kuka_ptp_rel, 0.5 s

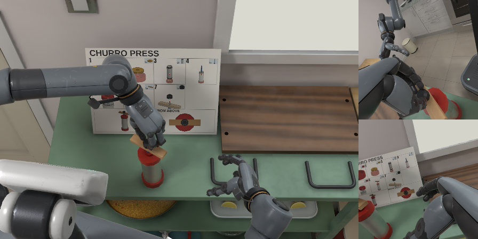R joints -8 75 -38 129 5 -13 109, 443 -147 202, 6 76 -65, 100 -9 -1, 88, tips 17 -5 123, 28 99 125, 6 99 125, -13 40 66. L joints 65 60 -69 111 113 -62 -60, 469 64 239, 0 0 -100, 40 92 0, 16, tips 17 -31 123, 25 -64 124, 6 -63 124, -13 -40 63. Torso joints 781. Base. Camera -59 -193 1223, 52 17 -84, 31 -95 0

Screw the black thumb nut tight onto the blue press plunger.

R: PTP_REL {A1 0.06, A2 0.02, A3 -0.02, A4 0.17, A5 -0.02, A6 -0.21, A7 0.03}
R: GRIP(88.2)
L: PTP_REL {A1 7.57, A2 -15.80, A3 -3.24, A4 -16.38, A5 3.54, A6 -29.05, A7 -39.77}
L: GRIP(12.8)
